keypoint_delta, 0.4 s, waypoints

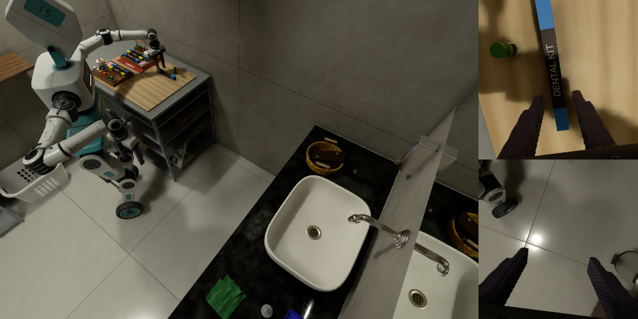R -503 974 723, 0 100 0, 92 0 -39, 87. L -587 1122 1706, 0 100 0, -59 0 -81, 43. Base. Camera 2007, 1 80 60, 100 -1 0

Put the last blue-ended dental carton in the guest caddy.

R500500500 L500522500 B500500500
